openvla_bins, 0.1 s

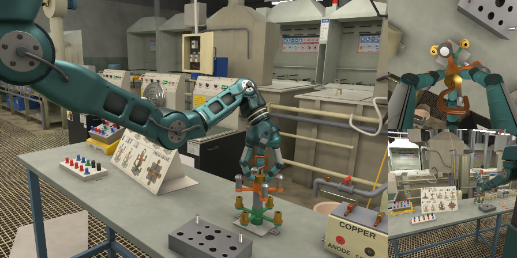R 188 132 879, -1 97 24, -75 -16 64, 33, tips 0 -24 151, 22 13 151, -21 12 151. Base. Camera 491, 1 -97 -24

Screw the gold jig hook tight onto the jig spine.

128 123 127 128 128 128 53 128 128 128 128 128 128 128 128 128 128 128 128
